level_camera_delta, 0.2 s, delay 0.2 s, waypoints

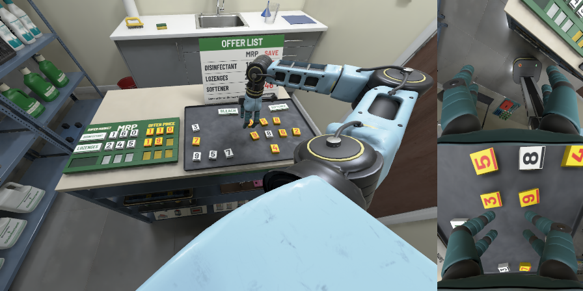R 127 454 459, -1 100 0, 7 0 -100, 46, tips 19 -31 131, 19 31 131, -19 31 131, -19 -31 131. L -478 251 73, 0 100 0, 77 0 64, 112, tips 19 66 131, 19 -66 131, -19 -66 131, -19 66 131. Base. Head -40 54. Camera 528, 0 81 58, 100 0 0

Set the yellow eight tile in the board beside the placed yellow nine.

R607501534500504499501t500499500i500500500m500500500r500500500 L500500500500500500500 B500500500
